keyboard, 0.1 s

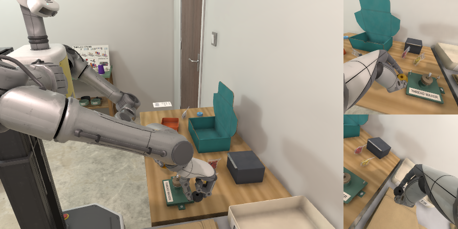R 69 484 497, 0 100 1, 98 0 21, 14, tips 15 30 134, 17 72 135, 7 49 68, -11 46 60. L -31 558 754, 39 77 -51, -80 0 -61, 11, tips 15 -32 134, 17 -69 135, 7 -48 68, -11 -46 60. Base. Camera 636, 0 42 91, 100 1 0

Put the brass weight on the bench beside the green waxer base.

R> x14 L> a4 f9 w5 q1 x11 thumb 0 -1 0
